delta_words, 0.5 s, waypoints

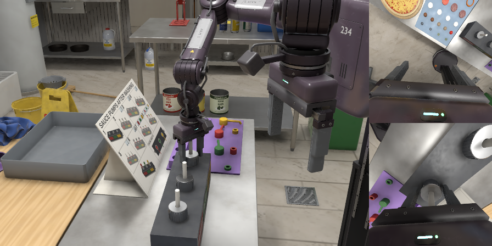R 10 662 1115, 0 100 0, -77 0 -64, 61. L 164 305 545, 0 100 0, -29 0 96, 110. Base. Camera 1601, -1 44 90, 100 2 0

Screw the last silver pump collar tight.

R away 1 tipaway 0 close 19 L up 1 away 1 B500500500
